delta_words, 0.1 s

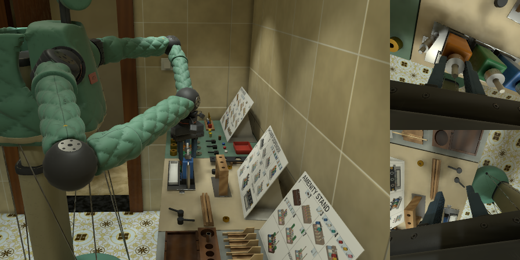R -22 523 1124, 0 100 0, -89 0 -47, 41. L -34 682 1635, 0 100 0, 20 0 -98, 31. Base. Camera 835, 0 35 94, 100 -1 0

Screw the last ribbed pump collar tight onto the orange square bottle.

R right 0 L right 0 cw 29 close 30 B500500500
